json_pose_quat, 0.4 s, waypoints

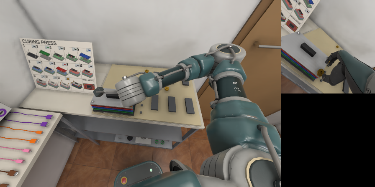R 417 -67 132, 1 0 -100, 96 -30 1, 36, tips 15 21 124, 24 73 125, 6 72 125, -10 40 66, -21 39 59. Base. Head -17 53. Camera 124 -23 570, 57 -18 -80, -29 -96 0
{"arm": {"position": [0.417, -0.067, 0.132], "rotation": [0.002, 0.805, 0.593, 0.004], "gripper": 0.036, "thumb": [0.015, 0.021, 0.124], "index": [0.024, 0.073, 0.125], "middle": [0.006, 0.072, 0.125], "ring": [-0.010, 0.040, 0.066], "little": [-0.021, 0.039, 0.059]}, "base": [0.000, 0.000, 0.000], "head": [-0.298, 0.931]}

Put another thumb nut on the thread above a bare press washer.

{"arm": {"position": [0.458, -0.113, 0.131], "rotation": [0.001, 0.611, 0.791, 0.004], "thumb": [0.015, 0.022, 0.124], "index": [0.024, 0.072, 0.125]}, "base": [0.000, 0.000, -0.001], "head": [-0.297, 0.931]}
